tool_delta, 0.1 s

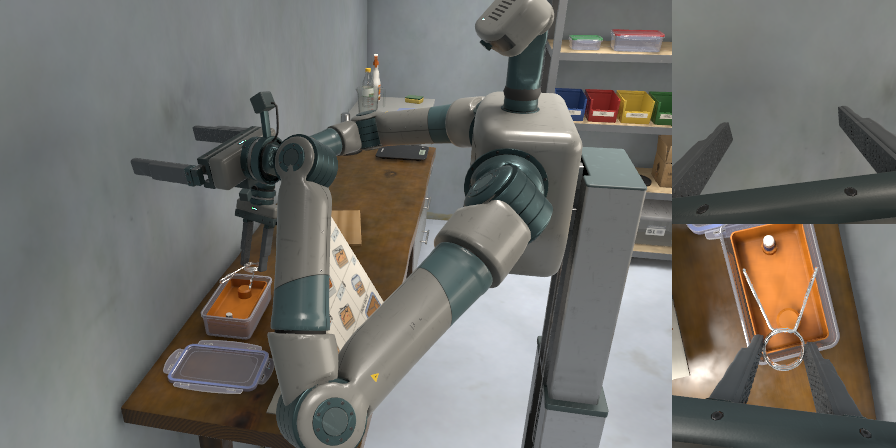R -231 795 1376, -16 95 -25, -84 0 55, 50. L -267 314 913, -86 8 51, 50 -9 86, 128. Base. Camera 907, -1 44 90, 100 2 0

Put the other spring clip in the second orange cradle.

R516496517506500481490 L500500500500500500500 B500500500
